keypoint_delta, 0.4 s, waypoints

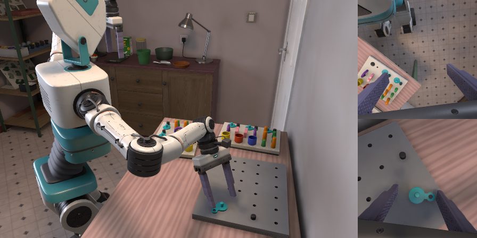R 148 691 768, 26 89 -37, -82 0 -57, 84. L -305 341 1386, 0 100 0, -56 0 83, 128. Camera 1555, 0 45 89, 100 0 0

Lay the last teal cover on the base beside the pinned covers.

R499514500468501478534501524 L500500500500500500500500500
